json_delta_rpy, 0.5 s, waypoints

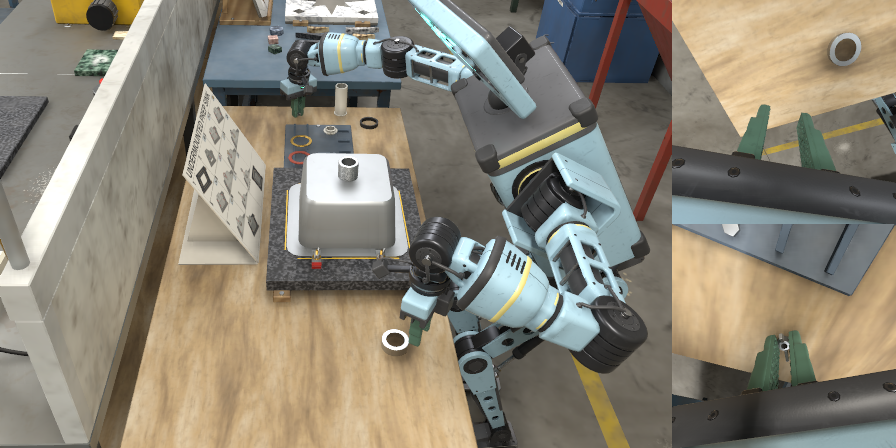R 603 -611 13, 4 -6 -100, 83 55 0, 13. L 371 486 190, 0 0 -100, -53 -85 0, 31. Base. Camera 580 1259 1076, -5 -77 -63, -100 4 3

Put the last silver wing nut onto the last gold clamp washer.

{"right": {"position": {"x": -4.6, "y": 30.9, "z": 26.4}, "rotation": {"roll": 0.0, "pitch": -0.1, "yaw": -11.8}, "grip": 0.00}, "left": {"position": {"x": -0.1, "y": -0.1, "z": 0.1}}}
